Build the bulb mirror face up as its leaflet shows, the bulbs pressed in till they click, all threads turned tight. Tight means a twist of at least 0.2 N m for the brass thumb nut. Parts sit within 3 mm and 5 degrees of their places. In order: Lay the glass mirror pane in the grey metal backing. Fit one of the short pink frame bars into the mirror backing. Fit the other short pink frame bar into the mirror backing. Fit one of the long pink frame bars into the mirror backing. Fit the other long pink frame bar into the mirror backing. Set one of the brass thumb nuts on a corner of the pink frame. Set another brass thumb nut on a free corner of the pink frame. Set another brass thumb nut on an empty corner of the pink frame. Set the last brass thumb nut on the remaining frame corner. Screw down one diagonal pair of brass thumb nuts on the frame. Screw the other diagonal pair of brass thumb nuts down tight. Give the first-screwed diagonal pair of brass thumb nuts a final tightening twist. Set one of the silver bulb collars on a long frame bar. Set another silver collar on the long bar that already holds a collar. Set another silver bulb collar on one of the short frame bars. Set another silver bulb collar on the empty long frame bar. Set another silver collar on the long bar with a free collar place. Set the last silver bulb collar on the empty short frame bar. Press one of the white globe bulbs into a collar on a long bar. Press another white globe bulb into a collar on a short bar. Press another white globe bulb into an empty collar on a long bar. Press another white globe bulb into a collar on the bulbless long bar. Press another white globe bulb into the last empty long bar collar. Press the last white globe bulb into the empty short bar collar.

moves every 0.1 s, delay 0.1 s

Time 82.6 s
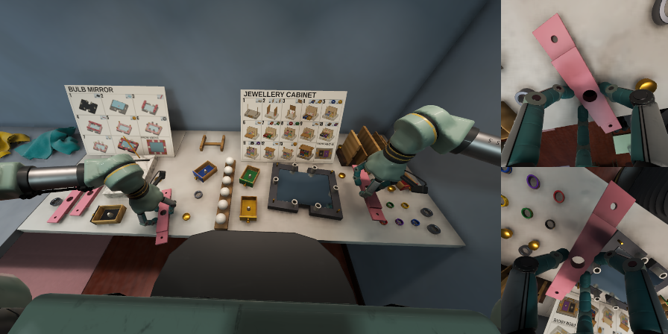C550 R591615324500600500400500509037t500465647i520512645m482512645e635550270 L417640315500600500597500523038t500533646i520486645m481486645e362554280 E502550

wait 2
L500484499i500508498m501509498
L500467500
L504447501500501500500
L510437503i501507500m500509499
L526440508500504500500e512472520
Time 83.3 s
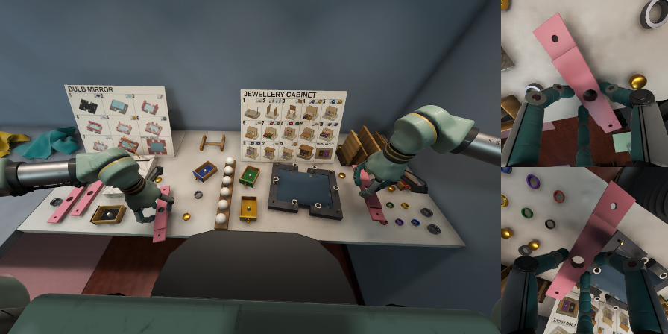C550 R591615324500600500400500509037t500465647i520512645m482512645e635550269 L418630315500600500597500523038t500534647i520487645m481487645e361549278 E502550

L542450515500506500500e524472539
L557466520500508500500e538475556
L566479524500509500500e549482564
L570488524500509500500
L571491525500509500500
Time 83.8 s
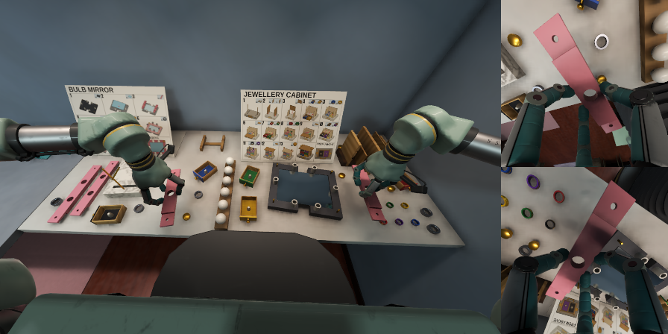C550 R591615324500600500400500509037t500465647i520512645m482512645e635550270 L433614321500600500599500515039t500534647i520487646m480487645e371541292 E502550

L571493524500509500500
L571493525500509499500
L571494524500509499500
L571494525500509499500
L571494524500509499500
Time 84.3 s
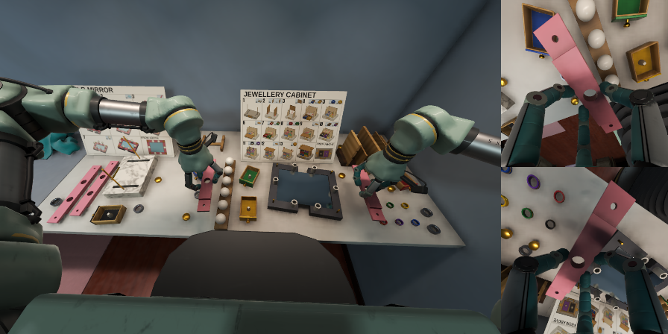C550 R591615324500600500400500509037t500465647i520512645m482512645e635550269 L462612331500600500600500503039t500534647i520487646m480487645e395538314 E502550

L570494525501509499500
L570495525501509499500
L569497525501509500500
L567505524501509500500
L561514521500509500500
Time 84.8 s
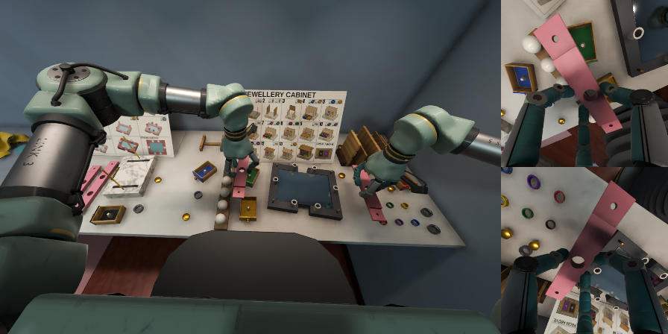C550 R591615324500600500400500509037t500465647i520512645m482512645e635550269 L490610341500600500599500490039t500534647i520487646m480487645e423538325 E502550

L543522515
L523524508501504499500
L507517502
hold
L498502498
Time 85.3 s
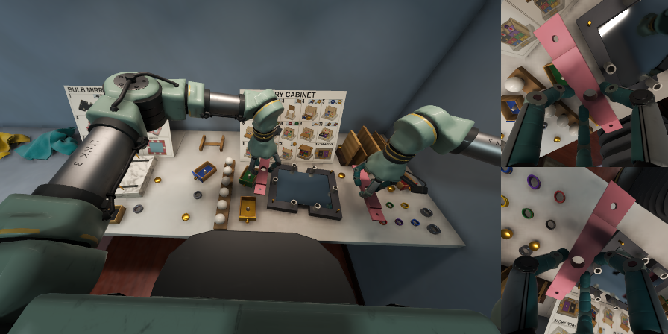C550 R590615324500600500400500509037t500465647i520512645m482512645e634550269 L507618347499600500598501482039t500534647i520487646m480487645e440543328 E502550

hold
hold
hold
hold
hold
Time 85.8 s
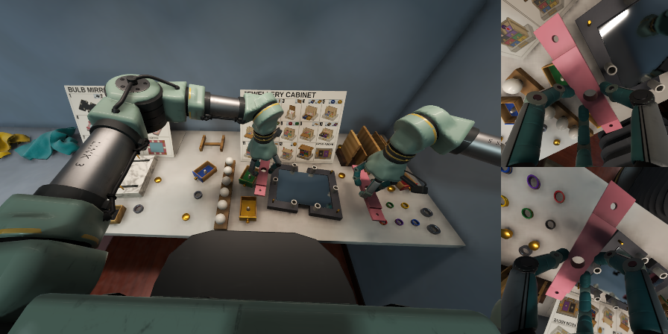C550 R590615324500600500400500509037t500465647i520512645m482512645e634550269 L507619347500600500598500482039t500534647i520487646m480487645e441544328 E502550

L498498499
hold
L498498500
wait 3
L511502496
L524506493
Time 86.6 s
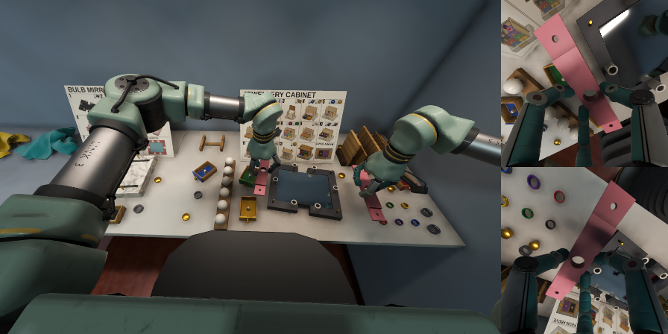C550 R591615324500600500400500509037t500465647i520512645m482512645e634550269 L507619347500600500598500482039t500534647i520487646m480487645e440544328 E502550

L533511491
L533513491501499499500
L524515493
L514515495
hold
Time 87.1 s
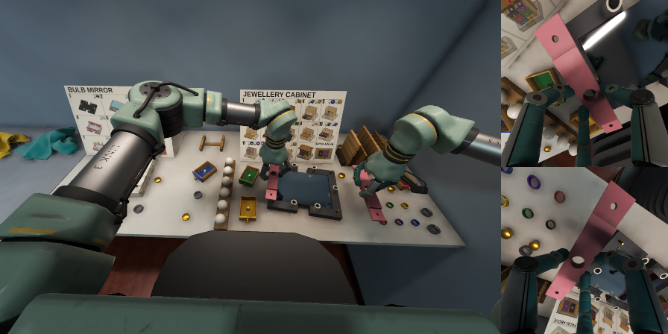C550 R590615324500600500400500509037t500465647i520512645m482512645e634550269 L518624345500600501598500482039t500534647i520487646m480487645e451548328 E502550

L500505499
hold
hold
hold
hold
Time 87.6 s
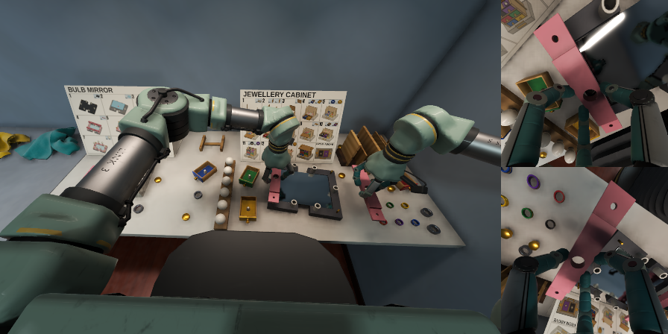C550 R590615324500600500400500509037t500465647i520512645m482512645e634550269 L519626345501600501598500483039t500534647i520487646m480487645e452549327 E502550

L500500499500501501500
L500503499499501502500
L500506499
L500507499
L499505499
hold
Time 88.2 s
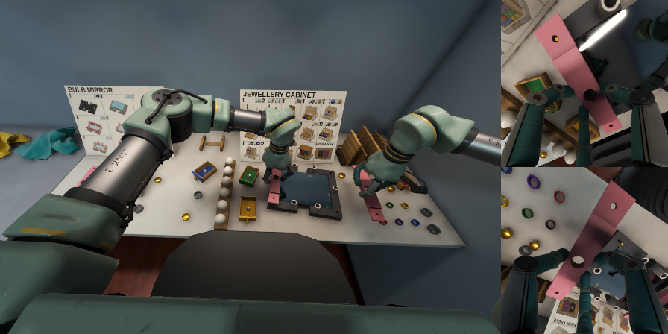C550 R590615324500600500400500509037t500465647i520512645m482512645e634550269 L519628345499600500598501482039t500534647i520487646m480487645e453550327 E502550

hold
hold
hold
L498503499
L497507499
L497512499
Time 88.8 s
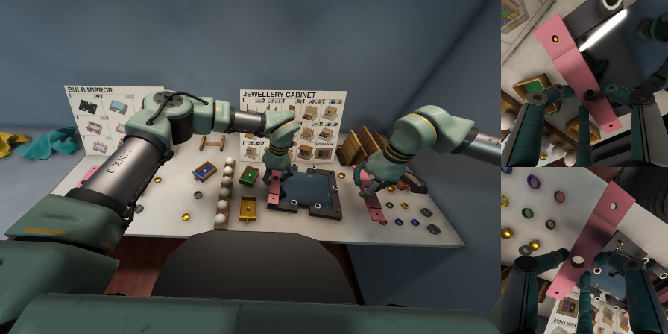C550 R590615324500600500400500509037t500465647i520512645m482512645e634550269 L519630345499600500598501482039t500534647i520487646m480487645e453552327 E502550

R499498499 L498513499
L498510499
hold
hold
hold
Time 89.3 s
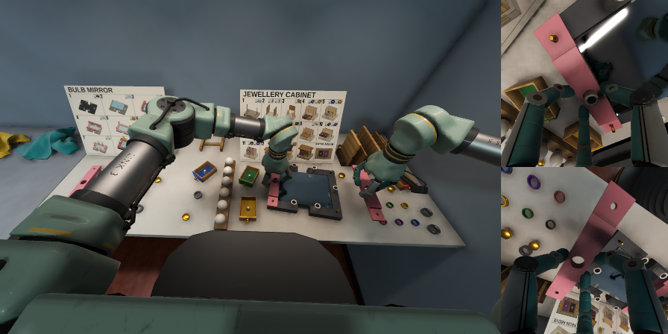C550 R590615324500600500400500509037t500465647i520512645m482512645e634550269 L519634345499600500598501482039t500534647i520487646m480487645e454554327 E502550

Lt500494498i501503499m500504499
Lt500499500i500499500m500499500
Lt500501500i501499500m499499500
Lt500502500i503499500m497499500
Lt500503500i504498500m496499500
Lt500507500i511495501m489494501
Lt500512500i514493501m486493501
Lt500512499i512494501m488494501
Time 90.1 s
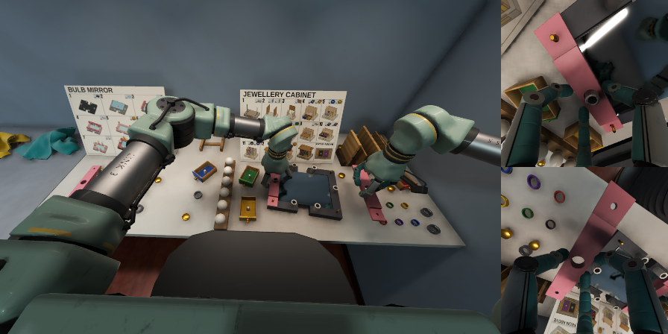C550 R590615324500600500400500509037t500465647i520512645m482512645e634550269 L518634345499600500598501482049t500539647i525484646m475485646e453554327 E502550

Lt500506499
Lt500498500m496498500
Lt500493500i502500500
hold
Li501500500
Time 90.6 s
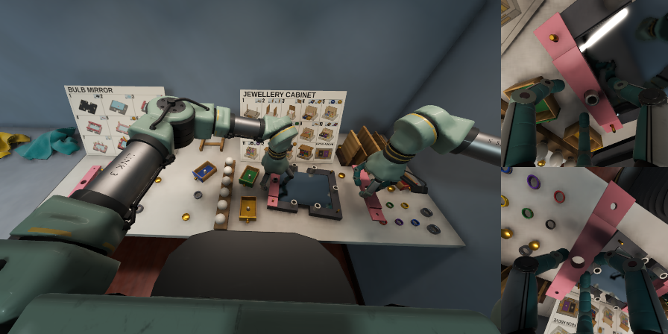C550 R590615324500600500400500509037t500465647i520512645m482512645e634550269 L518634345499600500598501482072t500546646i536479647m463478647e454554327 E502550

hold
hold
R480494508500502500500 L499488499
R462490517500503500500 L499475499
R445487525500505500500 L499458499
R439489527500506500500e465495555 L498450499
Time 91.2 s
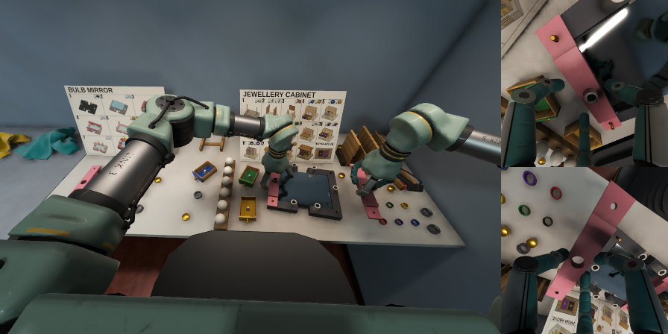C550 R584614327500600500401500511037t500465647i520512645m482512645e630549278 L518630345499600500598501482070t500543646i537479647m463478647e453550328 E502550

R439497527500506500500 L499459499
R445506524501506500500
R461515516
R479520508
R492516502
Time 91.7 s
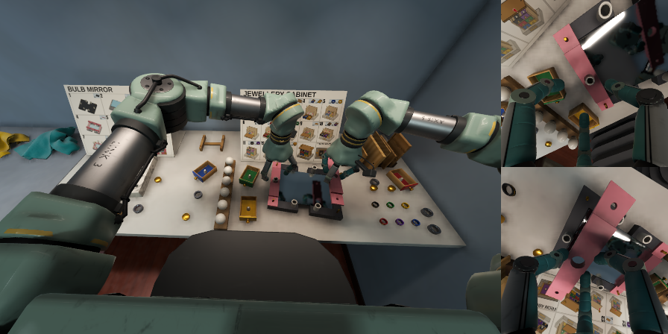C550 R565614337500600500402500518037t500465647i520512645m482512645e619550293 L519618345499600500598501482070t500543646i537479647m463478647e453543327 E502550

hold
hold
hold
hold
hold
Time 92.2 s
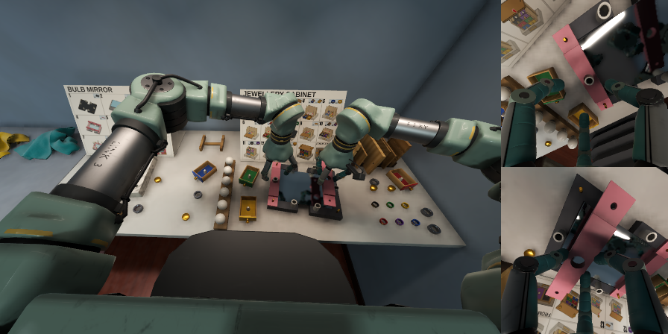C550 R563618337500600500402500518037t500465647i520512645m482512645e618552294 L519618345499600500598501482070t500543646i537479647m463478647e453543327 E502550

hold
R511502496499500499500
R523506494499499499500
R531511492
R530513492499499499500
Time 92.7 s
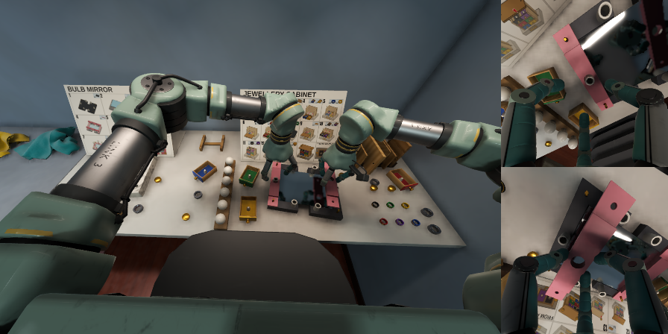C550 R567620336500600499402500518037t500465647i520512645m482512645e619552293 L519618345499600500598501482070t500543646i537479647m463478647e453543327 E502550

R521515494
R512514496
R505510498
hold
hold
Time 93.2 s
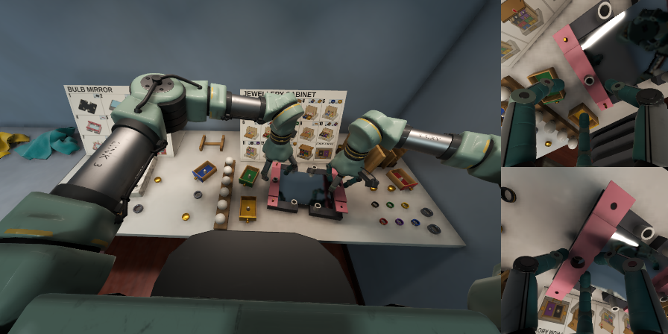C550 R574625335501600499401501517037t500465647i520512645m482512645e623555288 L519618345499600500598501482070t500543646i537479647m463478647e452543327 E502550

hold
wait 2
R498498499
R497498500
hold
hold
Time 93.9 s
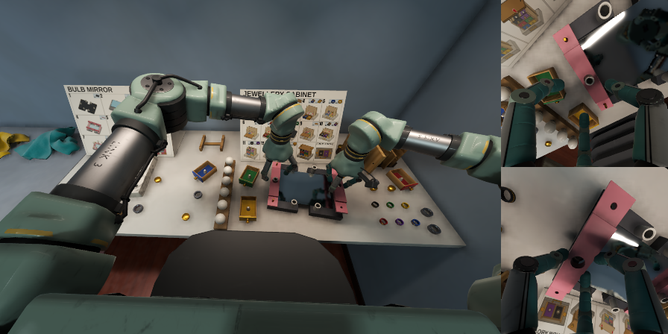C550 R574626335501600499401501517037t500465647i520512645m482512645e623555288 L519618345499600500598501482070t500543646i537479647m463478647e452543327 E502550

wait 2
R499500498
R500503498
R500506498
R500507499
R499505499
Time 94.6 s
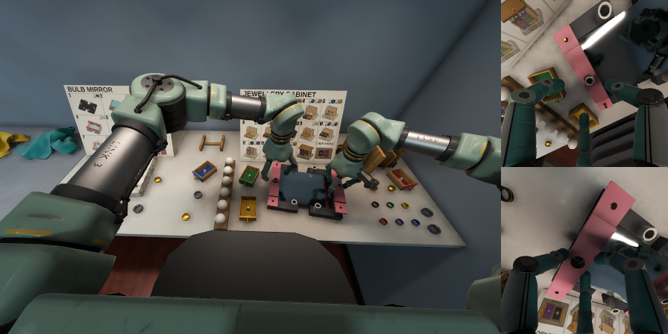C550 R574627335501600499401501517037t500465647i520512645m482512645e623556288 L519618345499600500598501482070t500543646i537479647m463478647e453543327 E502550

hold
hold
hold
hold
R500503499
R501507498
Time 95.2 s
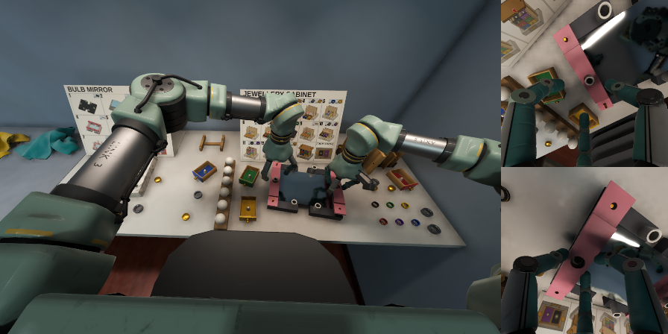C550 R574629335501600499401501517037t500465647i520512645m482512645e623557288 L519618345499600500598501482070t500543646i537479647m463478647e452543327 E502550

R501512498
R501513499
R500509499
hold
hold
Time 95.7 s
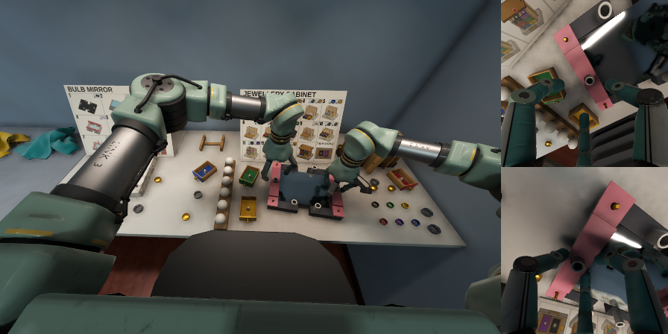C550 R574633335501600499401501517037t500465647i520512645m482512645e623559288 L519618345499600500598501482070t500543646i537479647m463478647e453543327 E502550

R500499499
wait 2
Rt500506499i501497500m500496500
Rt500499500i499500500m500499500
Rt500498500i501501500m499501500
Rt500497500i503501500m497501500
Rt500497500i504501500m496501500
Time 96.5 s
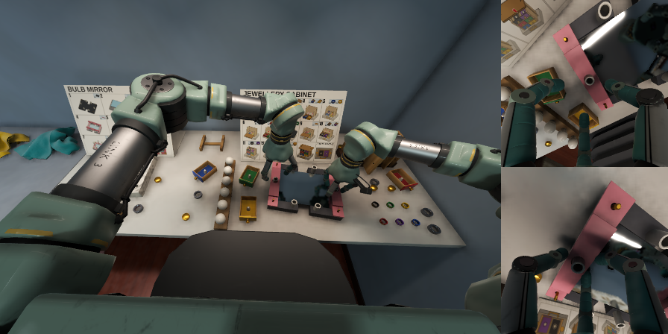C550 R574633335501600499401501517040t500463647i520514645m482514645e623559288 L519618345499600500598501482070t500543646i537479647m463478647e453543327 E502550

Rt500493500i512505501m487505501
Rt500493500i517508501m480508501
Rt500496500
Rt500500499i507503501m491504501
Rt500501500m498501501
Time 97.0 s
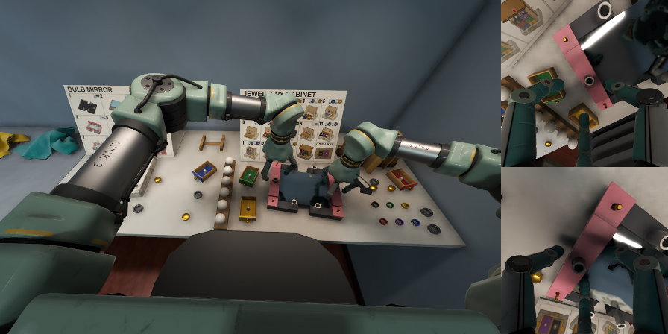C550 R574633335501600499401501517070t500456647i537522646m463521646e623559287 L519618345499600500598501482070t500543646i537479647m463478647e453543327 E502550

hold
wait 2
R499487499 L484482500
R499474499 L470466500
R499456499 L457451501
R498445498 L452447500
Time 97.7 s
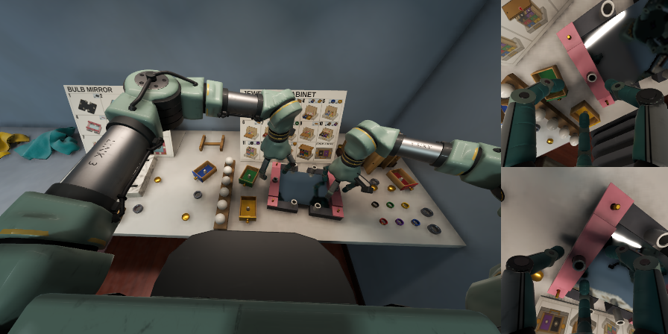C550 R574631335501600499401501517070t500457647i538521647m463521647e623558287 L515614345499600500598501482070t500543646i537479647m463478647e449540327 E502550

R498437498 L452446500
R499435499e500466500 L452446500
R500434499e498464500 L453446500e459468487
R500437499e497465500 L455449500e462471486
R499455498 L467463500
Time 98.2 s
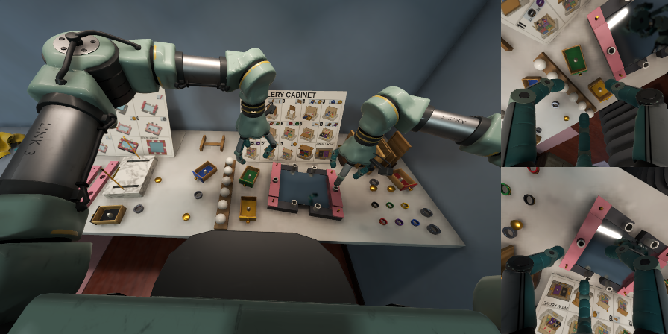C550 R574608335501600499401501517070t500457647i538521647m463521647e625547286 L497594346499600500598501482070t500543646i537479647m463478647e431526324 E502550

R498473499
hold
hold
R500499499 L499499499
hold
